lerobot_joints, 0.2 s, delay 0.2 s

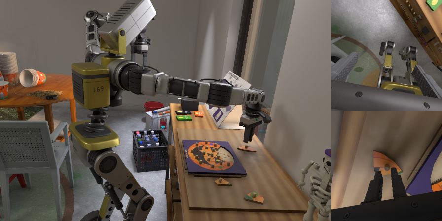R joints 89 62 -100 70 -87 79 99, 493 -452 67, 1 0 -100, -100 0 -1, 18. L joints -16 135 48 126 -42 82 -122, 287 184 310, 0 0 -100, 0 -100 0, 110. Torso joints 382. Base. Camera -435 -988 549, 59 73 -34, 79 -61 6
{"right_j1.pos": 88.7, "right_j2.pos": 61.6, "right_j3.pos": -100.0, "right_j4.pos": 70.4, "right_j5.pos": -86.7, "right_j6.pos": 78.9, "right_j7.pos": 98.6, "right_grip.pos": 16, "left_j1.pos": -16.1, "left_j2.pos": 135.3, "left_j3.pos": 48.1, "left_j4.pos": 125.8, "left_j5.pos": -41.6, "left_j6.pos": 81.8, "left_j7.pos": -122.0, "left_grip.pos": 100, "t1.pos": 381.5, "forward.pos": 0.0, "left.pos": 0.0, "turn_left.pos": 0.0}

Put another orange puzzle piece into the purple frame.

{"right_j1.pos": 87.6, "right_j2.pos": 60.5, "right_j3.pos": -103.3, "right_j4.pos": 69.2, "right_j5.pos": -85.9, "right_j6.pos": 75.1, "right_j7.pos": 98.5, "right_grip.pos": 32, "left_j1.pos": -16.0, "left_j2.pos": 135.3, "left_j3.pos": 48.1, "left_j4.pos": 125.7, "left_j5.pos": -41.5, "left_j6.pos": 82.0, "left_j7.pos": -122.0, "left_grip.pos": 100, "t1.pos": 380.7, "forward.pos": 0.0, "left.pos": 0.0, "turn_left.pos": 0.0}
